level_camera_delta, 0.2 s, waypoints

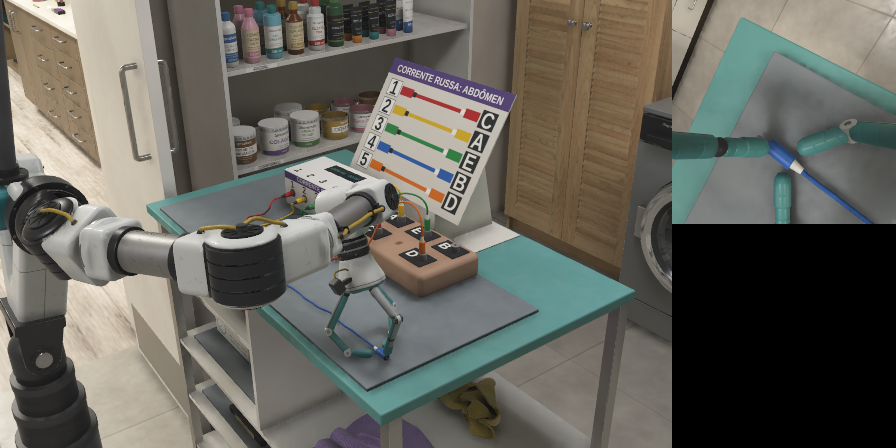R 52 838 1123, 23 91 -35, -49 42 76, 28, tips 0 -21 167, 18 9 166, -18 9 166. Base. Camera 832, -2 44 90, 100 4 0

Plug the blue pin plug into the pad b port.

R500503499500500500496t500505500i496500501m504500501
